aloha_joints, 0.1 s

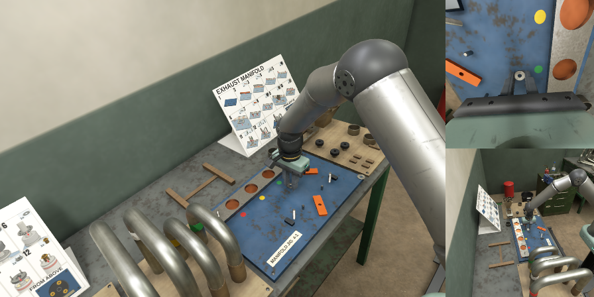R joints 18 43 -5 96 5 41 64, 555 -198 12, 1 0 -100, 100 1 1, 21. Torso joints 536. Base. Camera 137 336 675, 67 -47 -58, -66 -74 -16
[0.308, 0.750, -0.084, 1.680, 0.091, 0.710, 1.118, 0.19, 0.536, 0.000, 0.000, 0.000]

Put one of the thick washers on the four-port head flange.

[0.306, 0.739, -0.086, 1.680, 0.091, 0.720, 1.119, 0.00, 0.536, 0.000, 0.000, 0.000]
